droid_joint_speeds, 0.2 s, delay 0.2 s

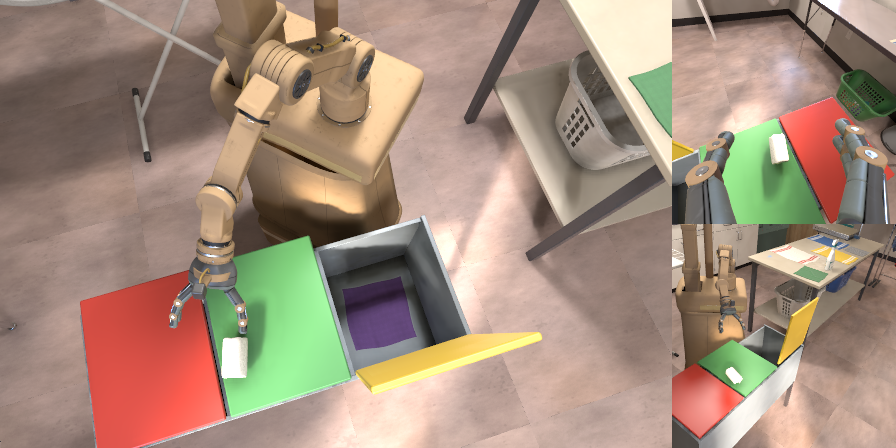R joints 95 42 84 73 20 -14, 76 -536 982, 22 -76 -61, -92 -36 12, 101, tips 0 -59 123, 10 57 123, -10 57 123. Torso joints 431. Camera 316 -516 1780, -16 29 -95, 88 47 0

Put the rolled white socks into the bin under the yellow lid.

[0.00, 0.01, 0.01, 0.09, -0.01, -0.09, 0.05, 0.000, 0.000, 0.000, 0.000, 0.000, 0.000, 0.000, 0.000, 0.000, -0.101]
